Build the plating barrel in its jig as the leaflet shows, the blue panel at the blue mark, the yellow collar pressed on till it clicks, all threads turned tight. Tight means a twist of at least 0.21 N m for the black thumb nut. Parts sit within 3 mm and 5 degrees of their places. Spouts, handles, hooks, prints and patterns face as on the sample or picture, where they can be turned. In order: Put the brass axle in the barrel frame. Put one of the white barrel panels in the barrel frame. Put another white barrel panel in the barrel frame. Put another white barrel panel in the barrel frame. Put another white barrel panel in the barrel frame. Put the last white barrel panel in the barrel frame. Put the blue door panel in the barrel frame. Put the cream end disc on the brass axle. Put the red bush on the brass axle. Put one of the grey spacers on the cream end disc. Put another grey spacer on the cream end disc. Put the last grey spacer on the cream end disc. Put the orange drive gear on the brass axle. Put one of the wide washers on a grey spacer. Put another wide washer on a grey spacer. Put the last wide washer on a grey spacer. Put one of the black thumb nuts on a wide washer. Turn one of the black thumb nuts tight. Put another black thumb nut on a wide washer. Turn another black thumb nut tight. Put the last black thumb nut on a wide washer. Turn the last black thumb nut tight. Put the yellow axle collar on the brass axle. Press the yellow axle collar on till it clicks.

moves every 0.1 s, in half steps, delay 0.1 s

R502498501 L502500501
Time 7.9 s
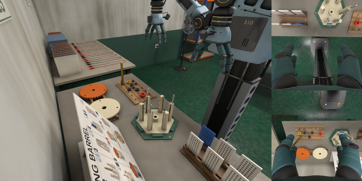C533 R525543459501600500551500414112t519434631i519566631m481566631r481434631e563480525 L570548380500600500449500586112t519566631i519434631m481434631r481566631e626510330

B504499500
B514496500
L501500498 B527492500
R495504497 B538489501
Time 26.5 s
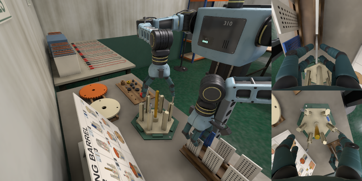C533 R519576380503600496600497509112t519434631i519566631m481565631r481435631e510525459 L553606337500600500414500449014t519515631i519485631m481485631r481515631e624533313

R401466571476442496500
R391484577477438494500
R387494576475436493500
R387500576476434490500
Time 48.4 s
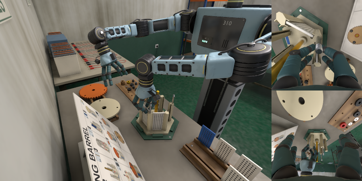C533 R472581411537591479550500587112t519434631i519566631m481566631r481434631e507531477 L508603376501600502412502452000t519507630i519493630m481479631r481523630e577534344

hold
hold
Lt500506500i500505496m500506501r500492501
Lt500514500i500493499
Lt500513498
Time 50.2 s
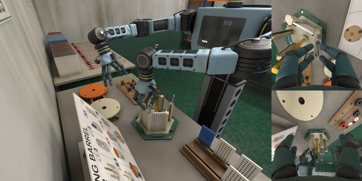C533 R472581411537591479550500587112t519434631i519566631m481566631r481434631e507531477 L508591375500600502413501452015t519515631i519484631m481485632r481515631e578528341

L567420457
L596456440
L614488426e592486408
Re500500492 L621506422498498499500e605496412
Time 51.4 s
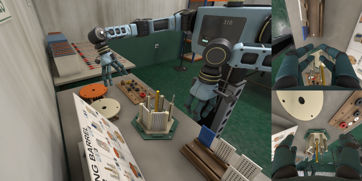C533 R472581411537591479550500587112t519434631i519566631m481566631r481434631e507531477 L561584341499600501413499450015t519515631i519484631m481485632r481515631e632524311

L611542432
L594554442
L563560463
L534554480
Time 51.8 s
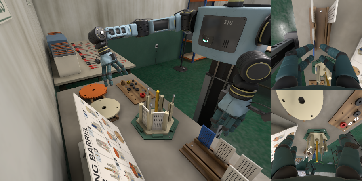C533 R472581411537591479550500587112t519434631i519566631m481566631r481434631e507531477 L575590331499600501413500450015t519515631i519484631m481485632r481515631e650525313

L512536493
L504518499
hold
hold
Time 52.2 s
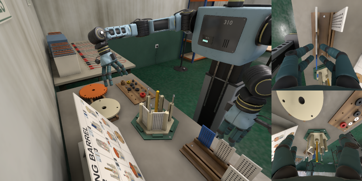C533 R472581411537591479550500587112t519434631i519566631m481566631r481434631e507531477 L578596329500600500413500450015t519515631i519484631m481485632r481515631e651526313

hold
hold
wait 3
L499500504
hold
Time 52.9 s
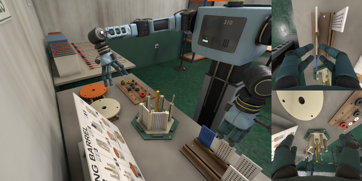C533 R472581411537591479550500587112t519434631i519566631m481566631r481434631e507531477 L578596329500600500413500450015t519515631i519484631m481485632r481515631e651526313

hold
hold
L501498502
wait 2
L501510502500498500500
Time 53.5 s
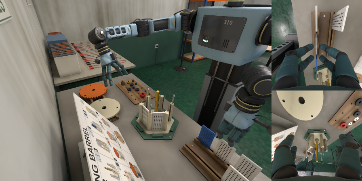C533 R472581411537591479550500587112t519434631i519566631m481566631r481434631e507531477 L578596330500600500413500450015t519515631i519484631m481485632r481515631e651526313

L501522502
L503536503498498499500
L501542502
L501540502
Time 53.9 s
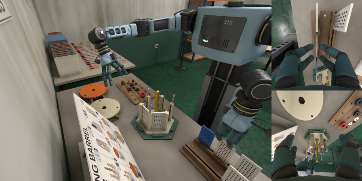C533 R472581411537591479550500587112t519434631i519566631m481566631r481434631e507531477 L578601330500600500414500449015t519515631i519484631m481485632r481515631e650527313

L501534502
L501522502
hold
hold
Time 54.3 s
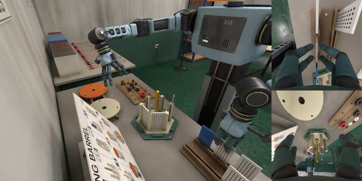C533 R472581411537591479550500587112t519434631i519566631m481566631r481434631e507531477 L578606330500600500414500449015t519515631i519484631m481485632r481515631e649528312

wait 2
Lt500496500i500504500m500506499r500494499
hold
Li500505501m500506500r500494500
L502498501t500496500i500505500m500505500r500496500
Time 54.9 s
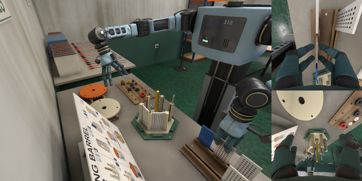C533 R472581411537591479550500587112t519434631i519566631m481566631r481434631e507531477 L578606330500600500414500449009t519512631i519487631m481489631r481511631e649528312

Lt500496500i500505500m500504500r500496500
L502496501t500496501i500506500m500500499r500501500
L501482502t500501500i500502499m500502499r500498499
L501460502t500490495i500518491m500519491r500481491
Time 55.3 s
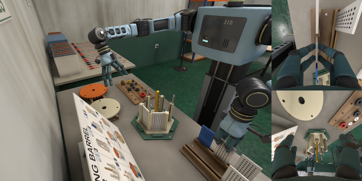C533 R472581411537591479550500587112t519434631i519566631m481566631r481434631e507531477 L578606330500600500414500449002t519509632i519491632m481490631r481510632e649528312

L501426502t500479487i500532478m500533479r500466478
L502398501t500472481i500539467m500541467r500459467
L501378502
L498370506500502500500t500474483i500538468
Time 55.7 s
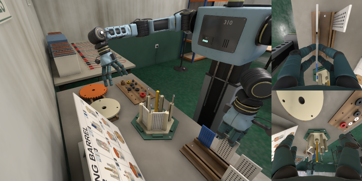C533 R472581411537591479550500587112t519434631i519566631m481566631r481434631e507531477 L578594330500600499414500449000t519508630i519493630m481493631r481507631e652525313

Re501502496 L480376522500510500500e475470493
L457390540500520500500
L430412562501530498500
L414434579501536498500
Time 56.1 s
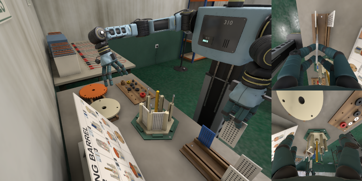C533 R472581411537591479550500587112t519434631i519566631m481566631r481434631e507531477 L574574333499600499411499455000t519508630i519493630m481493631r481507631e645520311

L403450588501540498500
L402460592500542500500
L400464592501544502500
L402466592501546502500e365478533
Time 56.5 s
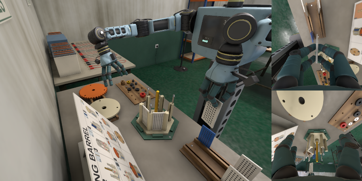C533 R472581411537591479550500587112t519434631i519566631m481566631r481434631e507531477 L558566347501600499403500476000t519508630i519493630m481493631r481507631e622517312

L402466592501546502500e369478545
L400464592499548502500e374476554
L400466592499548502500e380480564
L400466592501548502500e385478576
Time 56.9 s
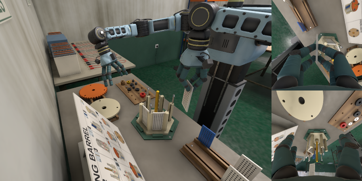C533 R472581411537591479550500587112t519434631i519566631m481566631r481434631e507531477 L541560362501600499400501503000t519508630i519493630m481493631r481507631e601513320

L400466592501546502500
L400466592501544502500
L400470590501542502500
L403482588501540502500
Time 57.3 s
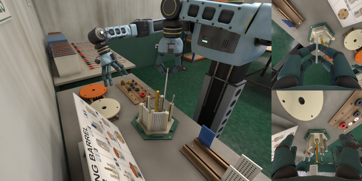C533 R472581411537591479550500587112t519434631i519566631m481566631r481434631e507531477 L524554378501600500404501529000t519508630i519493630m481493631r481507631e583510336

L416518575499536502500
L436556558499530504500
L462592534
L482606514
